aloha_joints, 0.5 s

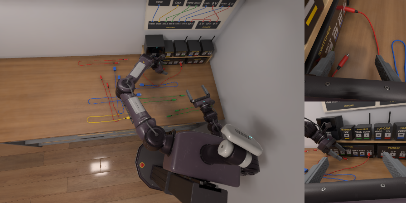R joints -12 18 -26 128 -5 -22 12, 489 1 190, 83 56 -9, 56 -83 0, 110. L joints 80 46 -100 63 -35 31 56, 668 228 57, 33 -62 -71, -88 -47 0, 82. Torso joints 642. Base. Camera -25 309 1149, 34 -4 -94, 22 -97 12
[1.390, 0.805, -1.744, 1.092, -0.611, 0.539, 0.982, 0.74, -0.218, 0.319, -0.459, 2.233, -0.089, -0.392, 0.206, 1.00, 0.642, 0.000, 0.000, 0.000]

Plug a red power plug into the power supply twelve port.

[1.318, 0.742, -1.746, 0.993, -0.561, 0.558, 0.955, 0.74, -0.218, 0.319, -0.459, 2.233, -0.089, -0.391, 0.205, 1.00, 0.642, 0.000, 0.000, 0.000]
